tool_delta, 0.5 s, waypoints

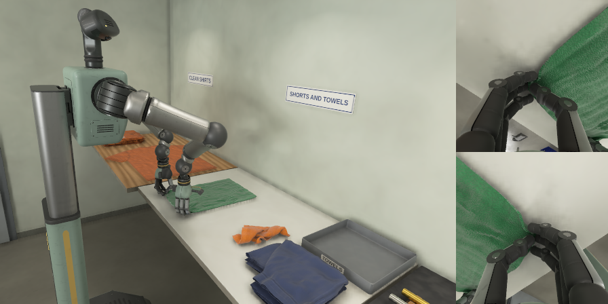R -176 704 1274, 1 100 3, -18 3 -98, 0, tips 0 -5 142, 23 2 143, 0 12 147, -23 3 143. L -312 704 1477, 4 100 0, 98 -4 -20, 1, tips 0 5 142, 23 -1 143, 0 -13 146, -23 -3 143. Base. Camera 722, 1 30 95, 100 -5 0

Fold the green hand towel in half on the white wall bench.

R502500487500500501500t500512494i500499499m500486496r500498499 L503501487500500498499t500488494i500500500m500513496r500502500 B500500500
